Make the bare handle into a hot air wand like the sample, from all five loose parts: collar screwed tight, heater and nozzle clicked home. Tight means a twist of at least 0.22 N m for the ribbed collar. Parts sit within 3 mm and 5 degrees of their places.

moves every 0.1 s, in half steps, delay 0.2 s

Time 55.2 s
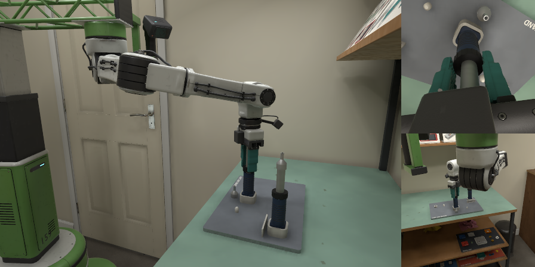C513 R537573445500600500496500600037e461499417

R500500500500610500500
R500500500502610500500
R500500500500610500500
R500500500500610500500
R500500500500610500500
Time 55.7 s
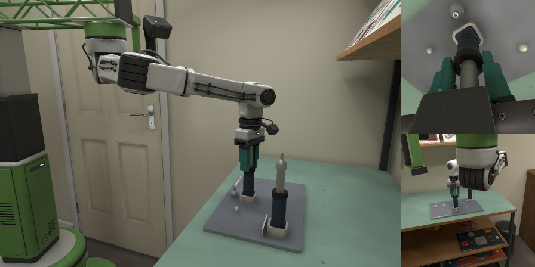C513 R537574445500600500583500556037e461499417

R498500500500610500500
R498500500500610500500e500508500
R498500500502610502500
R498500500502608502500
R498500500500592502500
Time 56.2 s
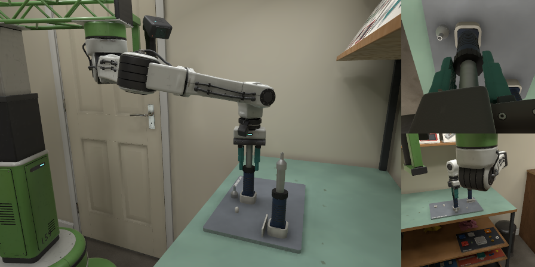C513 R537574446501600500591499459037e460500417

R498500500500572502511
R498500500500540502500
R498500500500514500500
hold
R500498500502496500500
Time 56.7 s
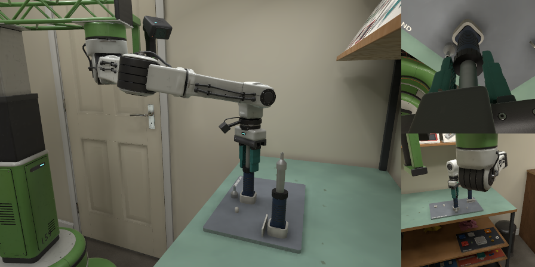C513 R537574445500600500549500413043e460500417

R500498500502472502500
R500500500500444500500
R500500500500418500500
R500498500500400500500
R500498500500392500500
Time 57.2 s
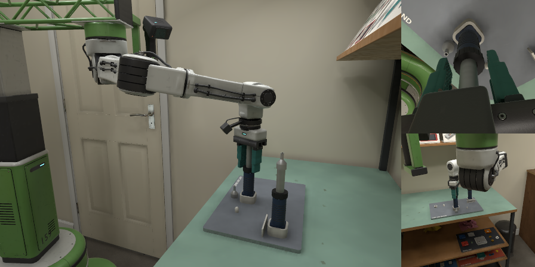C513 R537574445500600500571500430048e460500417

R500500500500390498500
R500500500500390498500
R498500500498390500500
R500498500498390500500
R500500500500390500500
